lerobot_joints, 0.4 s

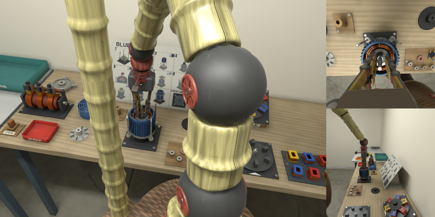R joints -50 11 35 97 1 37 28, 365 400 955, 0 1 -100, 37 -93 -1, 22. Torso joints 264. Base. Camera -227 -27 1614, 65 37 -66, 52 -85 4
{"j1.pos": -49.9, "j2.pos": 11.1, "j3.pos": 34.9, "j4.pos": 96.8, "j5.pos": 0.5, "j6.pos": 36.6, "j7.pos": 27.5, "grip.pos": 17, "t1.pos": 263.8, "forward.pos": 0.0, "left.pos": 0.0, "turn_left.pos": 0.0}

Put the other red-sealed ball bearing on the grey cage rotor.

{"j1.pos": -49.9, "j2.pos": 10.0, "j3.pos": 34.6, "j4.pos": 97.4, "j5.pos": 0.6, "j6.pos": 37.2, "j7.pos": 27.5, "grip.pos": 17, "t1.pos": 263.7, "forward.pos": 0.0, "left.pos": 0.0, "turn_left.pos": 0.0}
